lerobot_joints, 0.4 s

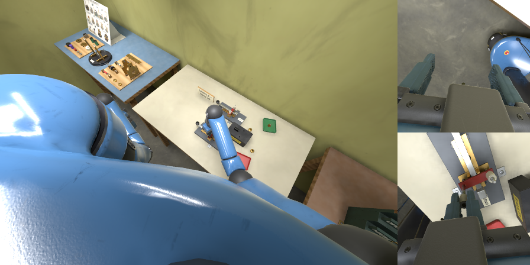R joints -40 19 87 0 -106 -17, 439 89 115, 0 0 -100, 84 -54 0, 13. L joints 60 15 95 0 -110 -60, 300 596 123, 0 0 -100, 0 -100 0, 94. Torso joints 801. Base. Camera 87 23 855, 40 16 -90, 38 -93 0
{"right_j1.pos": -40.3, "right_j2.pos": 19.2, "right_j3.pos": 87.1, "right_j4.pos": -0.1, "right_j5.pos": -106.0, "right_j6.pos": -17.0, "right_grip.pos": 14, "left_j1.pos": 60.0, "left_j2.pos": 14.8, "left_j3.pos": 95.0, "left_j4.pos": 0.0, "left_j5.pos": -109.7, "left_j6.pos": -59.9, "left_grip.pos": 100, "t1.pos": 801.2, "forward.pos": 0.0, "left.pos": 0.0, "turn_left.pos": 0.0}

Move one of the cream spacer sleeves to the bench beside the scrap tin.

{"right_j1.pos": -37.6, "right_j2.pos": 9.2, "right_j3.pos": 97.8, "right_j4.pos": 0.0, "right_j5.pos": -107.0, "right_j6.pos": -8.6, "right_grip.pos": 0, "left_j1.pos": 60.0, "left_j2.pos": 14.7, "left_j3.pos": 95.1, "left_j4.pos": 0.0, "left_j5.pos": -109.8, "left_j6.pos": -60.0, "left_grip.pos": 100, "t1.pos": 801.1, "forward.pos": 0.1, "left.pos": 0.0, "turn_left.pos": 0.0}
